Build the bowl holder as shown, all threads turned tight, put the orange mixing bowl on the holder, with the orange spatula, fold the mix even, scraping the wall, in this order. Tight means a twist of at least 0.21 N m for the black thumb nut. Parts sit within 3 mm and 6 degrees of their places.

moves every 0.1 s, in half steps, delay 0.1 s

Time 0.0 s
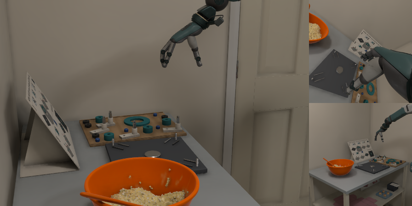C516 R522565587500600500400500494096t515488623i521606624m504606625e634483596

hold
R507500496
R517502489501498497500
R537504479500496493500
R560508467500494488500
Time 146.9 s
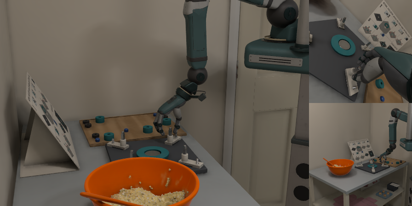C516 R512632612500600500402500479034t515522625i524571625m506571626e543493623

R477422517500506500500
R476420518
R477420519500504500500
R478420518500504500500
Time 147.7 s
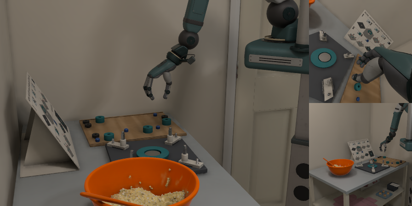C516 R503599619499600500401499485034t515522625i524571625m506571626e561466631

R477422519499506498500
R472428522499506498500
R461438529500506500500m500501500
R448452537500508500500
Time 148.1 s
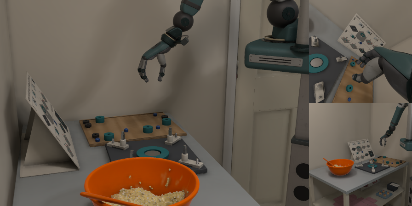C516 R497583623500600500401500490034t515522625i524571625m506571626e571457634

R437466546500510500500t500499500i500501500
R425480554500512500500
R416492562500514500500
R409498566500514500500i500501500m500501499
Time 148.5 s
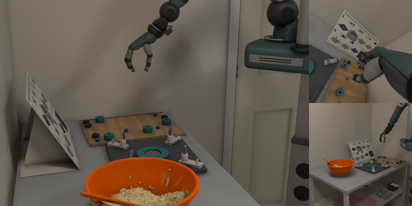C516 R483577632500600500400500498035t515522625i524572625m506572626e571457638

R408500567501512502500t500499500
R409500569501512502500
R409500569501510502500i500501500m500501500
R409500569501510502500
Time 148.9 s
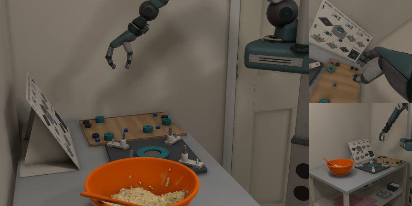C516 R464577646501600500400501507037t515521625i524573625m506573625e561465643

R408500567501510502500t500499500i500501500m500501500
R408502567501510502500
R413504564501508502500i500501500m500501500
R419512560501508502500
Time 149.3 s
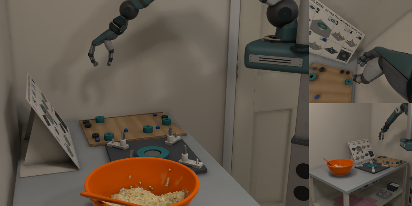C516 R445577659501600500401501513038t515520625i524574625m506574625e550478649

R430522551501506502500
R442538543501504502500
R451548535499504503500
R460556527499504503500
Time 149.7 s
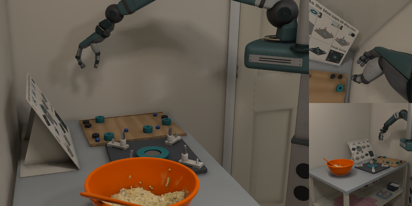C516 R431583669501600500402501517039t515520625i524574626m506574625e542496653

R469558522
R479548515
R486532511
R493516507
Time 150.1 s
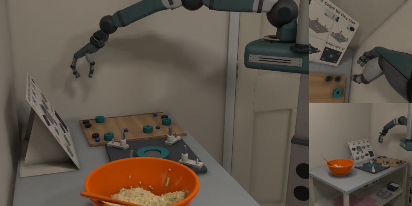C516 R425593673501600500402501519039t515520625i524574626m506574625e537513656

hold
R500500500
hold
R500500500500500500500
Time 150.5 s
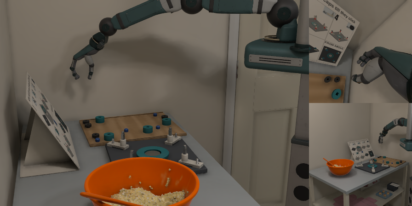C516 R424595674500600500402500519039t515520625i524574626m506574625e537517656

R500500500
R500502500
R500510500e502508499
R500524500e502522499
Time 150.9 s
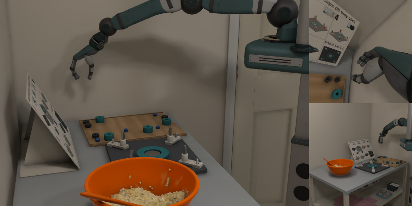C516 R424595674500600500402500519039t515520625i524574626m506574625e537517656

R500538500e502534499
R500542500e502538499
R500540500e503538501
R500540500e503540501
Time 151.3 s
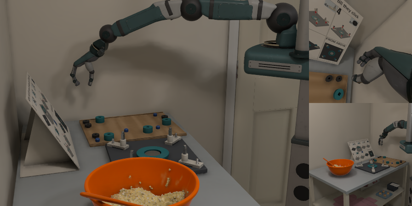C516 R424603674500600500402500519039t515520625i524574626m506574625e536524656

R500538500e503538501
R500536500e502536499
R500538500e503536501
R500534500e503534501
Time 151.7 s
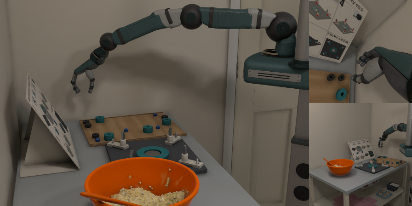C516 R424611674500600500402500519039t515520625i524574626m506574625e536532656

R500534500e503534501
R500538500e503538501
R500538500e503538501
R500538500e503538501
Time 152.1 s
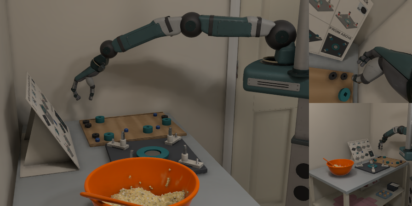C516 R424619674500600500402500519039t515520625i524574626m506574625e536539656

R501540502e502540499
R500544500e503542501
R500538500e502538499
R500538500e503538501
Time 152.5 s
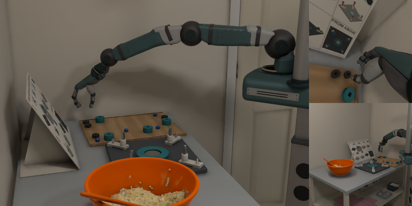C516 R424628674500600500402500519039t515520625i524574626m506574625e536548656

R500538500e503538501
R500534500e503534501
R500520500e502524499
hold
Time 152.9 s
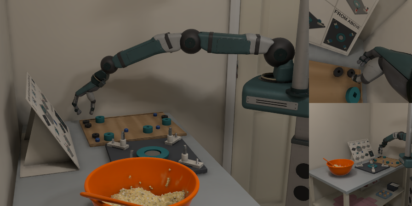C516 R424635674500600500402500519039t515520625i524574626m506574625e536556656

R500500500
hold
hold
hold
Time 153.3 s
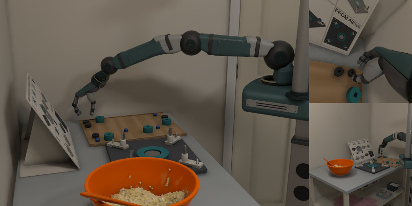C516 R424635674500600500402500519039t515520625i524574626m506574625e537557656

R501510502
R503522501
R503534501
R503540501499500503500
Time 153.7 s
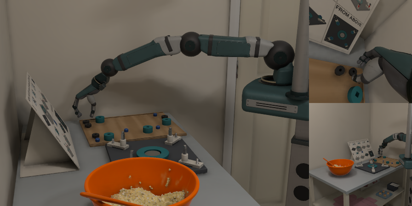C516 R425638674500600500402500519039t515520625i524574626m506574625e536559656

R501536502
R500524500
R500510500500500500500
hold
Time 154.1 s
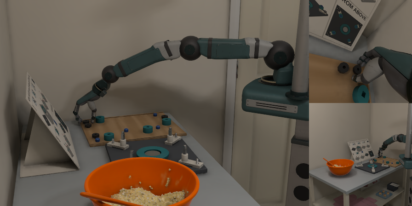C516 R425644674499600500402499519039t515520625i524574626m506574625e536563656

hold
hold
Rt500506500i500494500m500495500
hold
hold
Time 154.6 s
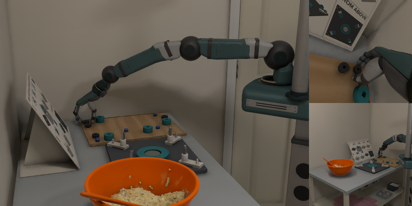C516 R425644674499600500402499519034t515522625i524572626m506572625e536563656

Rt500505500i500494500m500495500
Rt500505500i500494500
Rt500505500i500494500m500495500
Rt500501499i499498499m500499500
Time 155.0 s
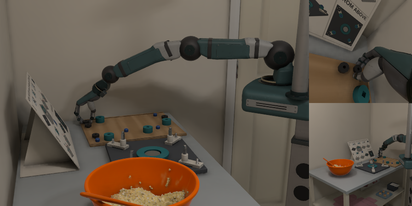C516 R425644674499600500402499519025t515527625i524566626m506567625e536563656

R500502500t501506498i499497499m500499499
Rt502510497i499496498m500498498
Rm500497499
Rt501508498
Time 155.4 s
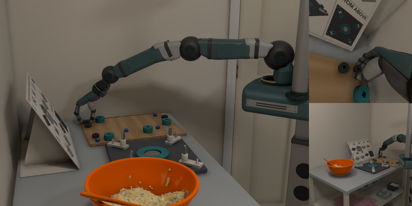C516 R425644674499600500402499519023t515528624i524566625m506567625e536563656

hold
hold
R502490499
R502476499
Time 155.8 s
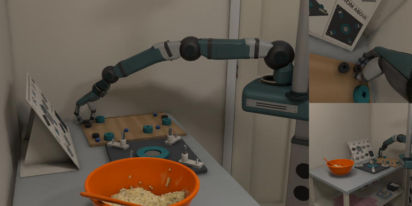C516 R425644674500600500402500519023t515528624i524566625m506566625e536563656

R502454496
R504440491
R509442473500496500500
R520456452500494500500
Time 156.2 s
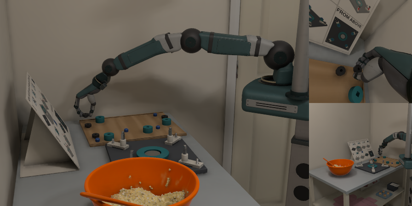C516 R425635673499600500402499519023t515528624i524566625m506566625e537555656

R528474428499490498500
R535488409499488498500
R539498400500486500500
R540498397500484500500
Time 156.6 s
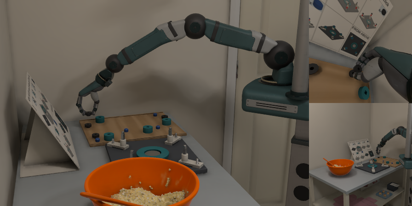C516 R432630657499600500401499511023t515528624i524566625m506566625e539540650

R540500395501484497500
R540500395499484498500
R539500396499484498500
R539500396500484500500
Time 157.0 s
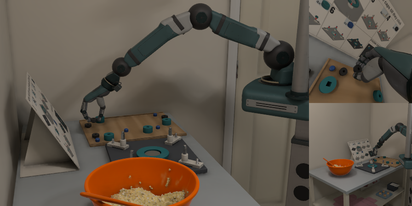C516 R441630633499600500400499498023t515528624i524566625m506566625e544529639

R540500395500482500500
R540500395499482498500
R539500393499482498500
R539498393499482498500
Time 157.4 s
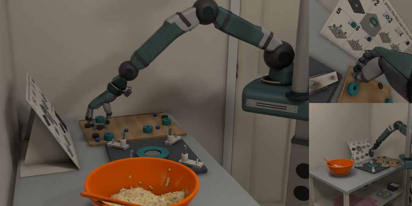C516 R448630614499600500401499487023t515528624i524566625m506566625e546525632

R540500395500482500500
R540500395500482500500
R540498395500482500500
R540500395499482498500
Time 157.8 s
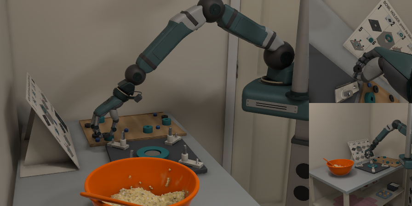C516 R456630593499600500403499474023t515528624i524566625m506566625e549522623

R540500395499482498500
R540500395500482500500
R542500394500482500500
R542500394500482500500
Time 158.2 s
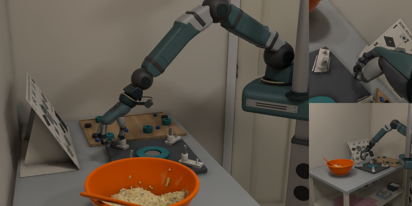C516 R465630572500600500408500462023t515528624i524566625m506566625e553522613

R542500394500482500500
R539502400500482500500
R531514424500488500500
R518524453498494501500
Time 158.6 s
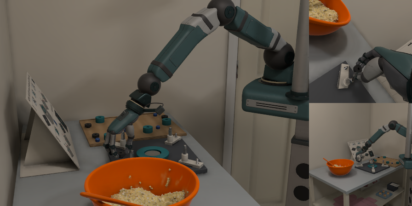C516 R473630551500600500413500450023t515528624i524566625m506566625e556523604

R509520480
R503506493
R502500499500500500500
hold
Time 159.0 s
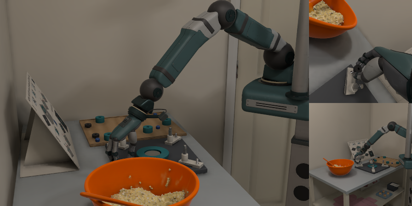C516 R474634547500600499414499449023t515528624i524566625m506566625e556526601

hold
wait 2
R503506501
R503512501
R503516501m500496498
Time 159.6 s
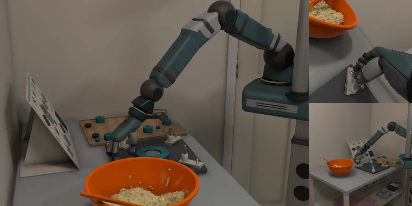C516 R474635547500600500414500448023t515528624i524566625m506566625e556526601

R501518502
R500518500
R500514500
R500508500t500505499i499497499m500498499
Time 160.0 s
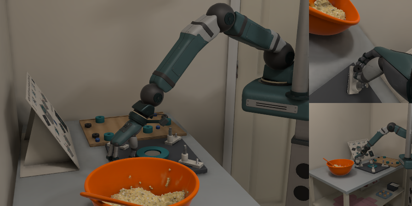C516 R474638547500600500414500448023t515528624i524565625m506566624e555528600

Rt501506499i500497500
Ri500498500
Rt501506499
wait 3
Rt501512498i499495499m500495499
Rt502519494i498491497m499492497
Rt503524492i498489496m499490496
Rt503527490i498487496m499488495
Rt501513496i499494498m500494498
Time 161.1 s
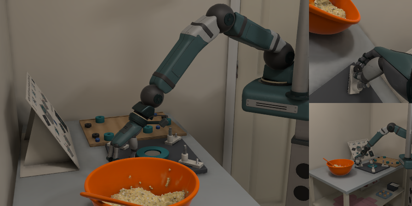C516 R475639547500600500414500448021t515529624i524565625m505565624e555529600

Rt500499500i500500501m501501500
Rt500497500i500503500m501503500
Rt500496500i500505500m501505500
Rt500497500
Rm500502500
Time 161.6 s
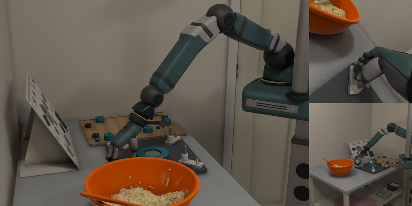C516 R474639547500600500414500448029t514525624i524568625m506569624e555529600

Rm500500501
Ri500501500m500500501
Rt501499500
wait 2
R497500499t500497500i500503500m500503500
R496500498t500494500i500506500m500506500
R493500497m500506500
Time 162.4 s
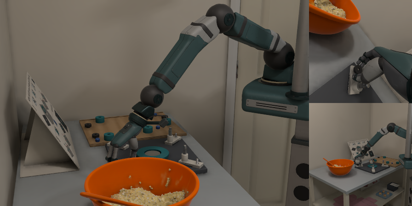C516 R474639547500600500414500448033t515522624i524571625m507570625e555529600

R493498497t500495500i500505500m500506500
R493498497t500496500i500504500m500504500
R493500493m500503500
R489502483500498500500
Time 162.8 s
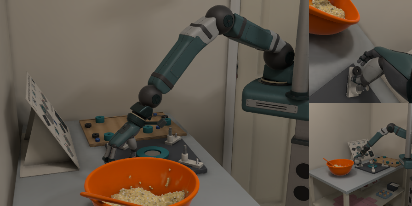C516 R473639546500600500414500448046t515516624i524578625m507578625e554530600

R486502471500496500500
R485502469
R486500474
R481500481t501510500
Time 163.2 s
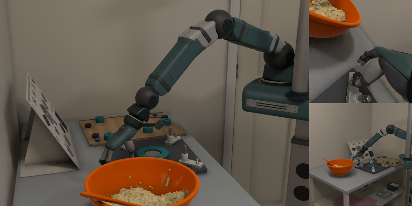C516 R471639542500600500415500447058t514506624i524579625m507579625e553534598

R475500487t500512500
R473500495t497514500
R473498505t494514499
R478500514500502500500t491509499
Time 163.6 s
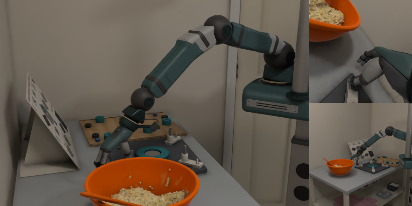C516 R467639539500600500415500447052t522513624i524579625m507579625e552538597

R485500521500504500500t490504499
R496500524t492499500
R503500524501502502500t495496500
R511500521t497493501
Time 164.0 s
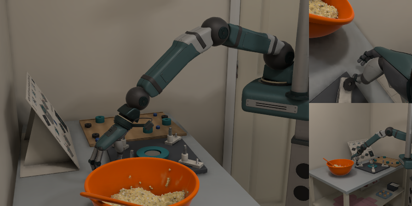C516 R463639543500600500414500449041t512523623i524579625m507579625e550538599

R516500518500502500500t500493501
R521500511t502491501
R524500504500498500500t504493501
R525500494t505492501
